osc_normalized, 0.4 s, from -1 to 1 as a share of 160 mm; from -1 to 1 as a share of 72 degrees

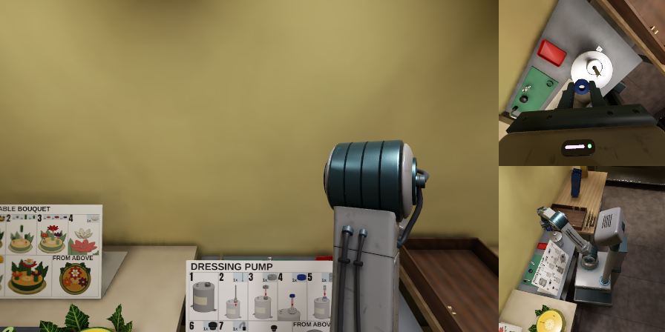R 476 -273 269, -1 0 -100, -80 -60 0, 28. Base. Camera 13 140 814, 87 -9 -48, -11 -99 0

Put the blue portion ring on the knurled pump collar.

[-0.077, -0.205, 0.038, -0.002, -0.002, 0.030, 1.00, 0.000, 0.000, 0.000]
